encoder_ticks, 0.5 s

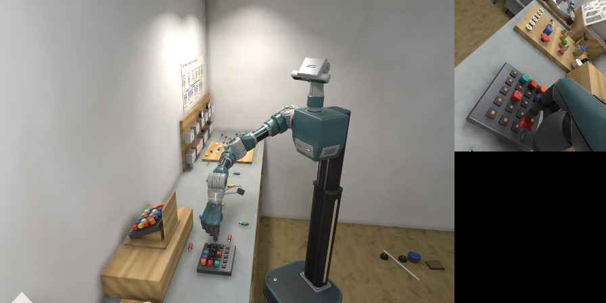R joints 66 6 -76 63 64 -52 -1, 627 157 73, 0 -1 -100, 58 82 -1, 4, tips 16 33 124, 16 60 126, 7 45 63, -10 42 56, -22 41 51. Torso joints 778. Base. Camera 1004 1094 866, -38 -84 -39, -91 42 0
2801,2118,1186,2764,2774,1454,2037,4,16,33,124,16,60,126,7,45,63,-10,42,56,-22,41,51,778,0,0,2048

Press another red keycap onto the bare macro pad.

2801,2113,1187,2755,2777,1456,2031,0,18,49,118,19,43,120,7,45,63,-11,43,56,-21,41,51,778,0,-1,2048
